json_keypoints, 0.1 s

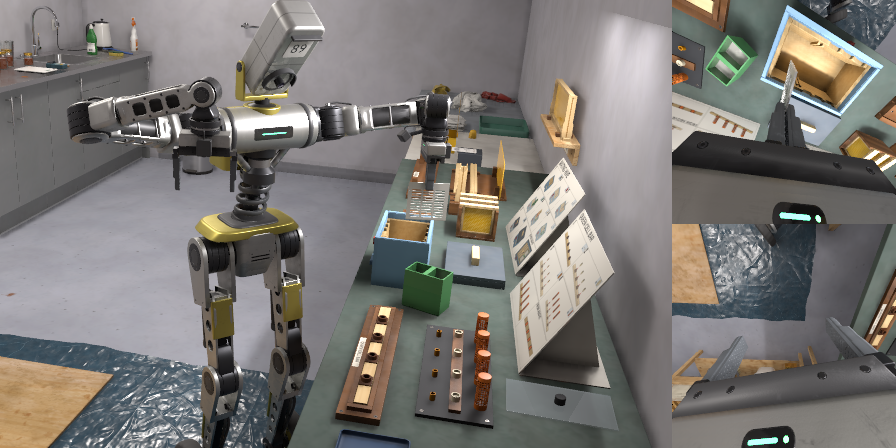R 330 -300 328, 0 0 -100, 49 87 0, 110. L 417 299 282, 1 0 -100, -84 54 -1, 2. Base. Camera 1759 -954 810, -77 55 -34, 56 82 6
{"right": {"points": [330.4, -300.0, 448.1, 298.0, -356.5, 328.1, 361.9, -243.3, 328.0]}, "left": {"points": [415.0, 299.4, 402.3, 407.7, 304.9, 282.2, 425.7, 293.3, 282.5]}, "base": [0.0, 0.0, 0.000]}

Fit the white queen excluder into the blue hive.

{"right": {"points": [330.3, -300.0, 448.1, 298.0, -356.6, 328.1, 361.9, -243.4, 328.0]}, "left": {"points": [381.6, 293.9, 410.3, 374.6, 301.0, 290.3, 389.6, 287.8, 290.4]}}
